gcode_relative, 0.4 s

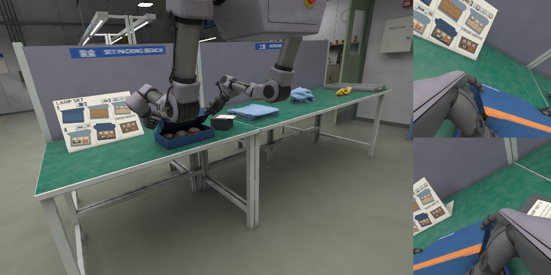R 557 -115 136, 7 86 -51, 87 -30 -39, 60, tips 14 -7 124, 25 93 126, 5 43 74, -11 40 66, -27 37 60. L 565 128 136, 1 -86 -51, -89 -24 39, 60, tips 14 7 123, 25 -93 125, 5 -44 75, -11 -41 66, -27 -38 59. Base. Camera -460 541 410, 79 -52 -33, -57 -82 -7

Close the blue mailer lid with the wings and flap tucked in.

T1 G91 G1 X1.7 Y1.1 Z-3.0 A3.5 B-0.9 C-3.6 S35.7
T1 M100 (thumb) 0.0 18.8 0.2
T1 M100 (index) -1.4 -18.3 -0.5
T1 M100 (middle) 0.0 0.1 -4.9
T1 M100 (ring) 0.2 -0.5 -4.3
T1 M100 (little) 0.4 -0.2 -3.5
T2 G91 G1 X1.6 Y0.0 Z-2.7 A-3.5 B-0.5 C3.3 S54.2
T2 M100 (thumb) 0.2 2.2 -0.1
T2 M100 (index) -0.3 2.8 0.1
